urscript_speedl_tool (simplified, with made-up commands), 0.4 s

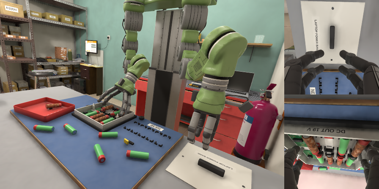R -117 260 626, -45 80 -40, 79 14 -60, 126, tips 18 -74 147, 18 75 146, -18 74 146, -18 -74 146. L 191 225 366, 0 100 0, -61 0 -79, 31, tips 19 24 147, 18 -24 147, -18 -24 146, -18 24 146. Base. Camera 314, 2 28 96, 100 -9 0

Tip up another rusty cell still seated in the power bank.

right: speedl(in_tool([0.009, -0.051, 0.012, 0.00, 0.00, 0.00]), a=5)
right: rq_move(0)
right: set_thumb([0.000, 0.000, 0.000])
right: set_index([0.000, -0.003, 0.000])
right: set_middle([0.000, 0.000, 0.000])
right: set_ring([0.000, 0.000, 0.000])
left: speedl(in_tool([0.000, 0.000, 0.000, 0.00, 0.00, 0.00]), a=5)
left: rq_move(192)
left: set_thumb([0.000, 0.000, 0.000])
left: set_index([0.000, 0.000, 0.000])
left: set_middle([0.000, 0.000, 0.000])
left: set_ring([0.000, 0.000, 0.000])
set_base([0.000, 0.001, 0.002])
